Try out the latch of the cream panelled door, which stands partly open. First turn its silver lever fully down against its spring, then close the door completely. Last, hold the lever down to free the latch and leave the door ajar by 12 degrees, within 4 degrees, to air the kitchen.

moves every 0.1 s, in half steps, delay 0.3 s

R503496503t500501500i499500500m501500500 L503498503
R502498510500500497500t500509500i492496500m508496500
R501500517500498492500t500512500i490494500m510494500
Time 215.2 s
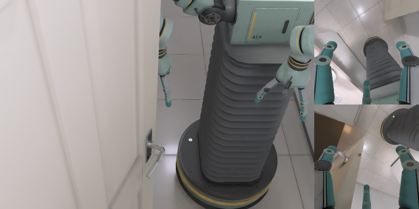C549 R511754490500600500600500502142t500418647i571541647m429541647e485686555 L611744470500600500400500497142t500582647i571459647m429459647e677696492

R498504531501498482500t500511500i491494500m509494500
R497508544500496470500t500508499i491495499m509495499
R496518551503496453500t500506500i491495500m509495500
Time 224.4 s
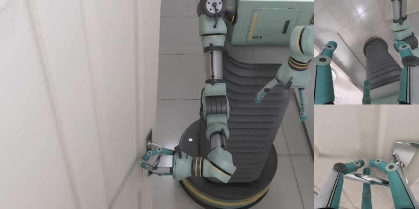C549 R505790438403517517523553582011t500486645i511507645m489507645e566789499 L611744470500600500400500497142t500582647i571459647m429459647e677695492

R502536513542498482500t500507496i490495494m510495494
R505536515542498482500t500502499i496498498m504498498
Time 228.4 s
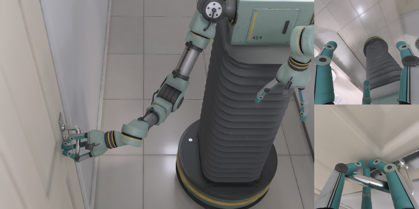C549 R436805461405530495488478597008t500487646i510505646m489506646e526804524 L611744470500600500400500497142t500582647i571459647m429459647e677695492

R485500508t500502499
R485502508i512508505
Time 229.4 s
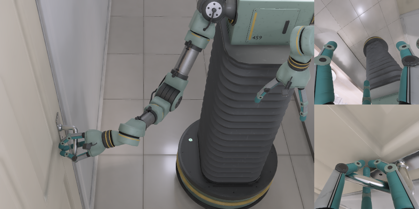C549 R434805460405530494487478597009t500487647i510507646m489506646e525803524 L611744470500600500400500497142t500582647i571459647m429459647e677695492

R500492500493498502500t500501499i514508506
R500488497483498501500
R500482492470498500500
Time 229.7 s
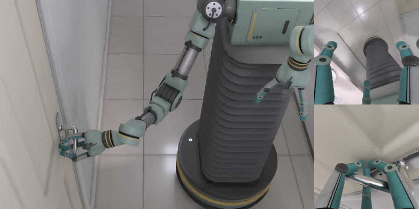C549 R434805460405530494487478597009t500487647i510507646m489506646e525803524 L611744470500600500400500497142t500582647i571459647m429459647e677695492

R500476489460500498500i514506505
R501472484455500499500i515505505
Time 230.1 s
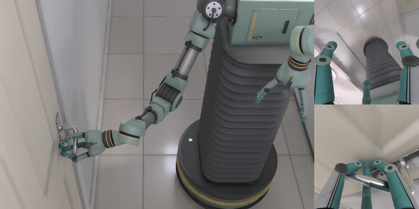C549 R435804460405530491486485598010t500488646i510509647m489506646e525804524 L611744470500600500400500497142t500582647i571459647m429459647e677695492

R500466486449498499500i515502504
R498464487449498499500i515501504
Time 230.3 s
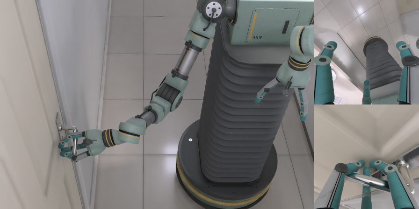C549 R435803458405530488487496599010t500487646i510510647m489506646e525804524 L611744470500600500400500497142t500582647i571459647m429459647e677695492

R498464490450498497500t500500501i514500504
R498464493450498497500t500500501i513499504
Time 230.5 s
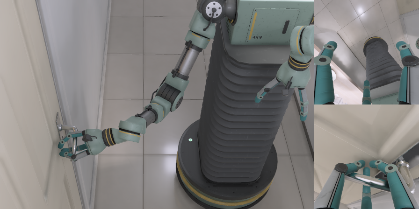C549 R435801457406529485487509599011t500488646i511510647m489506646e526804524 L611744470500600500400500497142t500582647i571459647m429459647e677695492

R497464494452500499500
R498466496456500500500t500500499i512500503
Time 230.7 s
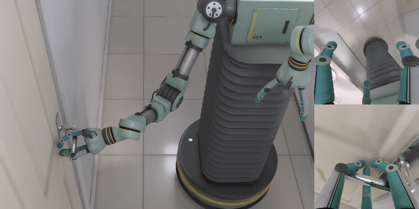C549 R435799455406527481487523596011t500488646i512510647m489506646e526804524 L611744470500600500400500497142t500582647i571459647m429459647e677695492

R497468497462500500500t500500499i511500503
R497472500470500500500i510500503
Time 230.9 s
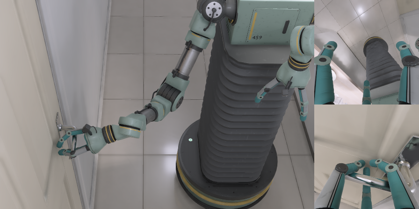C549 R435797454406526477487536593012t500487647i513508648m489506646e526804524 L611744470500600500400500497142t500582647i571459647m429459647e677695492

R496478502479500499500i508501503
hold
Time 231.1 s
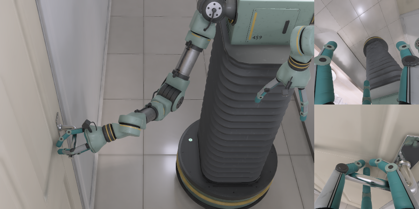C549 R435795454406523474488547588012t500487647i514507648m489506646e527805525 L611744470500600500400500497142t500582647i571459647m429459647e677696492

R497486503493500502500i507501502
hold
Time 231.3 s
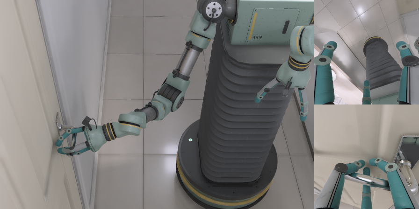C549 R435793453406522472488554583012t500487646i515507648m489506646e527805525 L611744470500600500400500497142t500582647i571459647m429459647e677695492

Ri506501502
hold
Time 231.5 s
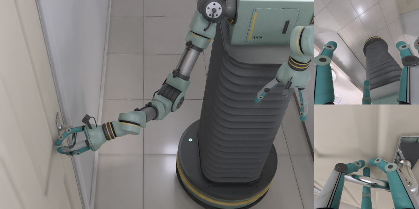C549 R435792453407521471488558581011t500487646i514507648m489506646e527805525 L611744470500600500400500497142t500582647i571459647m429459647e677695492

hold
R499496504504502507500i505501502
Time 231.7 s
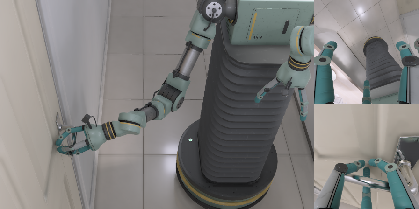C549 R435792453406520471488558580011t500487646i514506647m489506646e527805525 L611744470500600500400500497142t500582647i571459647m429459647e677695492

R499502507513504512500
R499510507526502513500i504501502
R499514507536502509500i503503502
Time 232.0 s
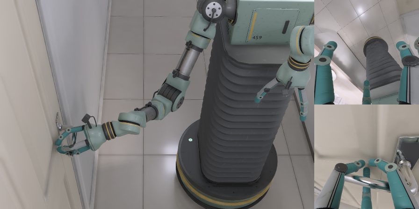C549 R435792453406520471488558580011t500487646i514506647m489506646e527805525 L611744470500600500400500497142t500582647i571459647m429459647e677695492

R497518509540500504500
R499522510542500501500i501504502
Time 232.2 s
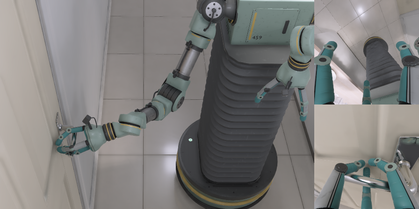C549 R435793454405518473487555583011t500487646i514504647m489506646e527805525 L611744470500600500400500497142t500582647i571459647m429459647e677695492

R498524511545500501500
R499524513545500501500i500505501
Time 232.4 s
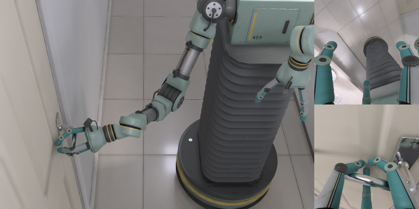C549 R435794454405518475486546588012t500487646i515504647m489506646e527806526 L611744470500600500400500497142t500582647i571459647m429459647e677695492

R498522514545500501500t500501500i500505501
R498520517545500501500i500505501
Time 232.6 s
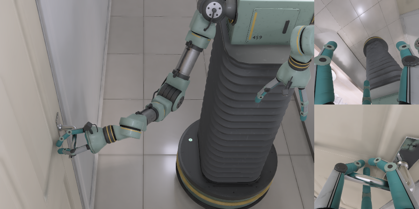C549 R435796455405521477486535592012t500486646i514505647m489506646e527805525 L611744470500600500400500497142t500582647i571459647m429459647e677695492

R499520518545500501500i500504501
R499520521545500501500t500501500i500504501
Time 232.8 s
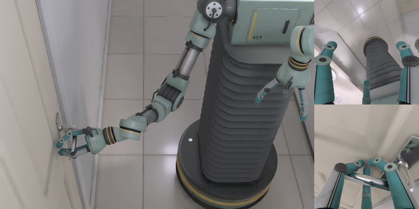C549 R435798456405523480486523596011t500486646i513506647m489506646e526805525 L611744470500600500400500497142t500582647i571459647m429459647e677696492

R499518521544500500500
R499516521541500500500t500502500
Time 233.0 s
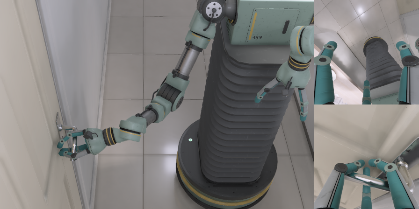C549 R435800457405525483486511598011t500486647i513507647m489506646e526805525 L611744470500600500400500497142t500582647i571459647m429459647e677696492

R499512518534500502500
R501508517526500502500
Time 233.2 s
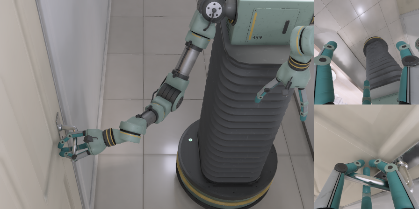C549 R435802458405527486486499599011t500486647i512508647m489506646e526805525 L611744470500600500400500497142t500582647i571459647m429459647e677696492

R505502513514502502500t500503499i501502500
R510498510i501501500
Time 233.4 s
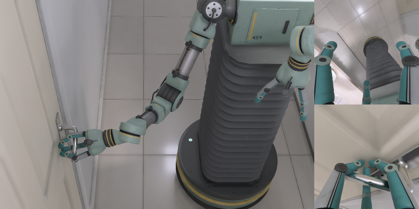C549 R435804459405528490486488598011t500486647i511508647m489506646e526804525 L611744470500600500400500497142t500582647i571459647m429459647e677695492

R524498506503504500500
R538498506500506500500t500504498i500498500
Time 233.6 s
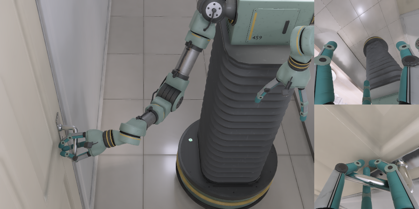C549 R435805460405529492486481597011t500486647i511508647m489506646e526804524 L611744470500600500400500497142t500582647i571459647m429459647e677695492

R557498504500508500500
R572498502500510500500
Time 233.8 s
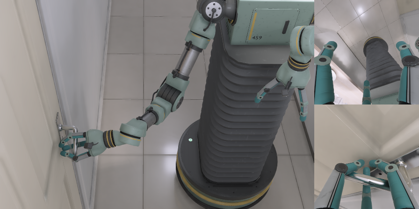C549 R435804461404528493487479597012t500485648i512509647m489506646e526804524 L611744470500600500400500497142t500582647i571459647m429459647e677695492

R583498499500512500500t500505498
R592498496501514501500
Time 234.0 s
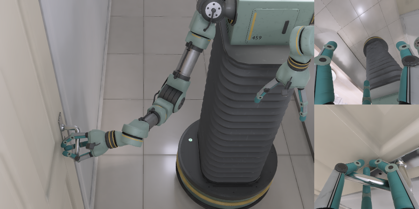C549 R438805461404529495489479597012t500486647i512508647m489506646e528805523 L610744470500600500400500497142t500582647i571459647m429459647e677695492

R595498496501514501500
R595498493501514501500
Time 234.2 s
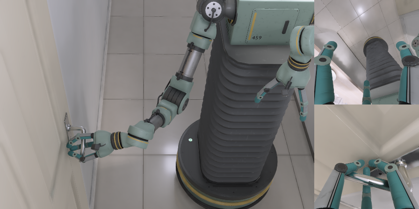C549 R443805460404529498492479597011t500486647i512507647m489506646e531805522 L611744470500600500400500497142t500582647i571459647m429459647e677695492

R589498493500514500500
R579498492500512500500
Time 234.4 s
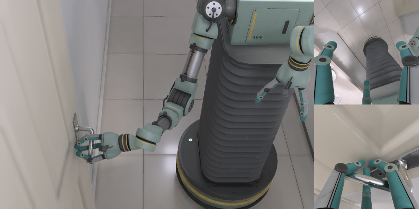C549 R450805460404529502496479598010t500487647i512507647m489506646e536806520 L611744470500600500400500497142t500582647i571459647m429459647e677695492

R565498495500510500500i500499500
R551498496500508503500
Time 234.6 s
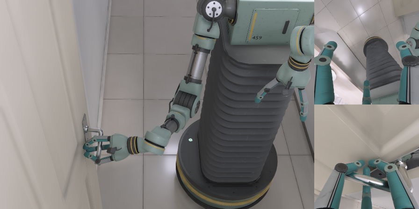C549 R457805459404529506499479598010t500487647i511507647m489506646e542806518 L611744470500600500400500497142t500582647i571459647m429459647e677695492

R537498499
R524498501500504503500
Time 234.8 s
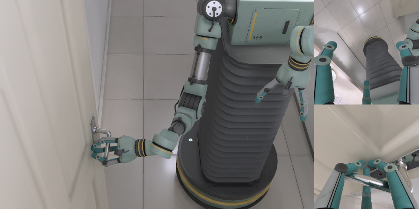C549 R463805458405529509503479598010t500487646i511507647m489506646e547805516 L611744470500600500400500497142t500582647i571459647m429459647e677695492

R514500502500502500500i501501500
hold
